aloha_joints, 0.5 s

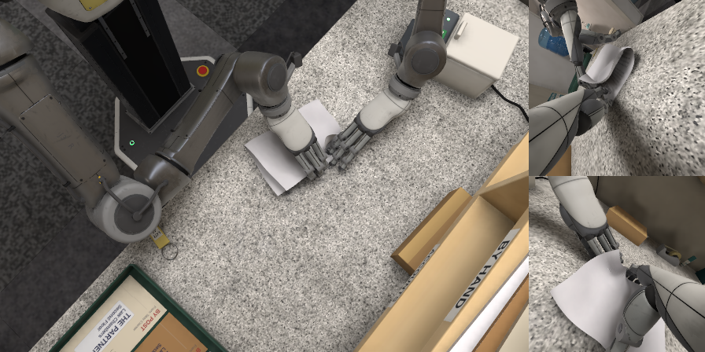R joints 46 20 -87 111 13 -99 108, 473 34 11, -7 1 -100, 98 -16 -8, 104, tips 6 -36 117, 25 137 117, 7 138 117, -12 139 113. L joints 63 52 -106 80 -25 24 47, 604 163 -8, 37 -10 -93, 32 95 3, 39, tips 31 -105 100, 29 -155 104, 5 -165 110, -19 -156 105. Torso joints 851. Camera 623 -233 953, -15 17 -97, 75 66 -1
[1.092, 0.900, -1.844, 1.400, -0.443, 0.412, 0.823, 0.38, 0.031, -0.105, 0.100, 0.029, -0.155, 0.104, 0.005, -0.165, 0.110, -0.019, -0.156, 0.105, 0.794, 0.356, -1.517, 1.943, 0.231, -1.724, 1.889, 1.00, 0.006, -0.036, 0.117, 0.025, 0.137, 0.117, 0.007, 0.138, 0.117, -0.012, 0.139, 0.113, 0.851]

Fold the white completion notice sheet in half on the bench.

[1.097, 0.898, -1.853, 1.402, -0.450, 0.397, 0.830, 0.36, 0.031, -0.104, 0.101, 0.030, -0.151, 0.108, 0.005, -0.165, 0.110, -0.019, -0.156, 0.105, 0.827, 0.372, -1.466, 1.913, 0.328, -1.678, 1.846, 1.00, 0.006, -0.036, 0.117, 0.025, 0.137, 0.117, 0.007, 0.138, 0.117, -0.012, 0.139, 0.114, 0.850]
